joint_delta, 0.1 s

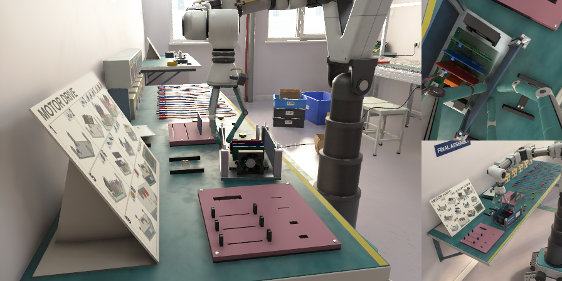R joints 79 13 -93 86 -102 83 -91, 471 93 77, 2 1 -100, 96 -26 2, 19, tips 0 -16 199, 14 9 199, -13 8 199. Torso joints 421. Base. Camera 745 906 361, -27 -91 -32, -96 29 -1

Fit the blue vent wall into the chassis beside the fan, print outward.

R506501504504505506501505t500498500i502501500m497501500
